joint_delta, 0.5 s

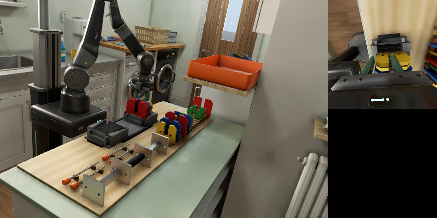R joints -49 23 115 0 43 140, 322 205 111, 0 -1 -100, 100 0 0, 47. Torso joints 518. Base. Camera 1011 -914 573, -41 84 -35, 87 48 14

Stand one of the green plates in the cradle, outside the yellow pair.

R497477486499537504498 B500500500
